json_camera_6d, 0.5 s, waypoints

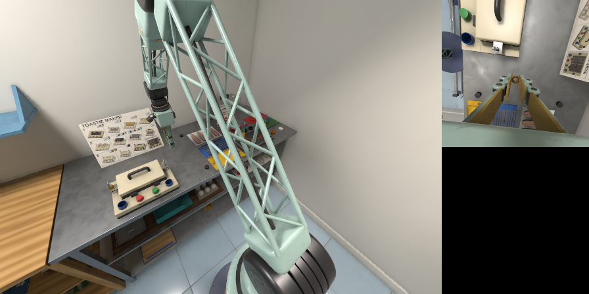R -313 -21 923, -1 76 65, -56 -54 62, 21. Base. Camera 743, 0 -76 -65
{"arm": {"position": [-0.313, -0.021, 0.923], "rotation": [-0.825, 0.364, -0.432, -0.565, -0.541, 0.623], "gripper": 0.021}, "base": [0.000, 0.000, 0.000]}

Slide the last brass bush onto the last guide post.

{"arm": {"position": [-0.336, 0.038, 0.834], "rotation": [-0.825, 0.365, -0.432, -0.565, -0.531, 0.631], "gripper": 0.017}, "base": [0.000, 0.000, 0.000]}
